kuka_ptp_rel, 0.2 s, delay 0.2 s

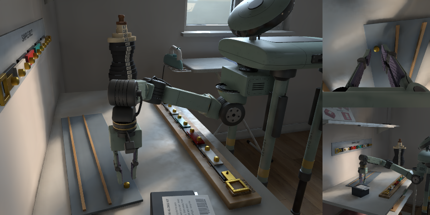R joints 7 107 -79 73 -77 105 -21, 723 304 54, 0 0 -100, 100 0 0, 27. Torso joints 448. Base. Camera 809 947 514, -26 -89 -37, -96 27 2

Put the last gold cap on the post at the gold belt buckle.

PTP_REL {A1 0.23, A2 -0.66, A3 -0.43, A4 0.85, A5 -0.38, A6 -0.73, A7 0.37}
